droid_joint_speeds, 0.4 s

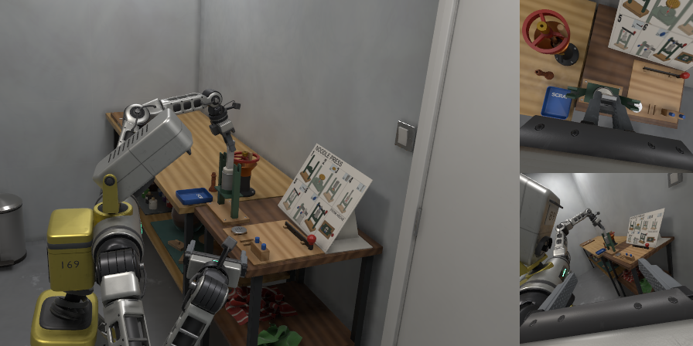R joints 7 50 48 124 -40 86 -17, 275 -269 1110, 25 97 -7, 95 -26 -15, 110. L joints -15 131 8 63 -48 74 -5, 473 555 1097, 40 8 -91, 19 -98 0, 20. Torso joints 296. Base. Camera 41 -1432 1746, 25 91 -34, 97 -24 7

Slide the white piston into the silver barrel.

[0.00, 0.00, 0.00, 0.00, 0.00, 0.00, 0.00, 0.00, 0.07, -0.16, -0.16, 0.35, -0.14, -0.30, 0.13, 1.00, 0.000, 0.000, 0.000, 0.000]
